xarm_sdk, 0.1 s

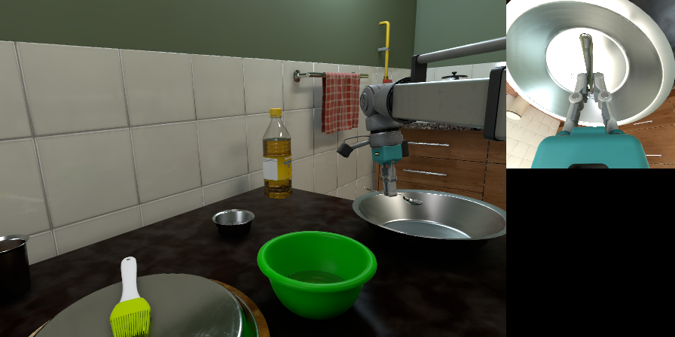R 97 -862 863, -7 16 -98, 9 -98 -17, 5. Camera 393 -199 1076, 0 -98 -22, -100 2 -5
arm.set_servo_cartesian([96.8, -861.6, 863.0, -170.5, 3.2, 6.1])
arm.set_gripper_position(62)

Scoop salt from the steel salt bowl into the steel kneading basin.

arm.set_servo_cartesian([74.0, -859.5, 864.8, -171.1, -9.3, 6.1])
arm.set_gripper_position(1)
